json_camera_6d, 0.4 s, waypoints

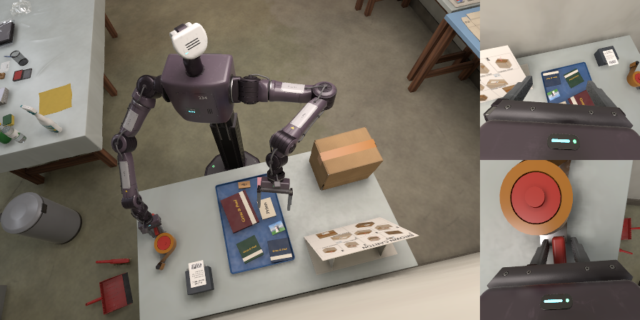R -458 408 1502, 24 73 64, -92 39 -9, 44. L 139 187 1106, 0 91 41, -99 -7 15, 110. Base. Camera 1492, -10 -45 -89
{"right": {"position": [-0.458, 0.408, 1.502], "rotation": [0.312, 0.569, -0.761, -0.918, 0.385, -0.089], "gripper": 0.044}, "left": {"position": [0.139, 0.187, 1.106], "rotation": [-0.161, 0.401, -0.902, -0.987, -0.068, 0.146], "gripper": 0.110}, "base": [0.000, 0.000, 0.000]}

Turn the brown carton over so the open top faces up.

{"right": {"position": [-0.485, 0.300, 1.389], "rotation": [0.312, 0.569, -0.761, -0.919, 0.385, -0.089], "gripper": 0.044}, "left": {"position": [0.138, 0.186, 1.106], "rotation": [-0.161, 0.400, -0.902, -0.987, -0.068, 0.146], "gripper": 0.110}, "base": [0.000, 0.000, 0.000]}
